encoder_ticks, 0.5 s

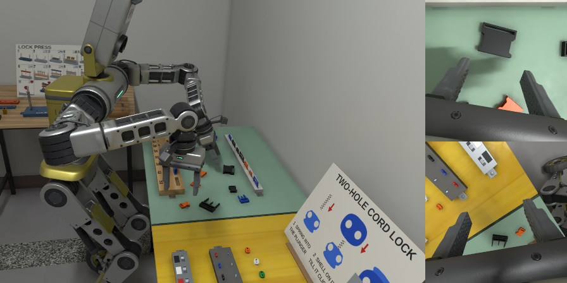R joints 139 77 -127 104 -78 99 -56, 381 -410 222, 0 -1 -100, -98 17 0, 70. L joints 88 27 -102 107 -122 74 -93, 480 60 64, 44 -2 -90, -2 -100 2, 69. Torso joints 331. Base. Camera 454 -1239 790, 0 89 -45, 100 3 7
3634,2919,606,3226,1166,3176,1415,70,3053,2353,885,3265,660,2890,988,69,331,0,0,2048

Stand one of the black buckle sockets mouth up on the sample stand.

3634,2919,606,3226,1166,3175,1415,70,3053,2354,870,3277,605,2891,1007,69,331,0,0,2048
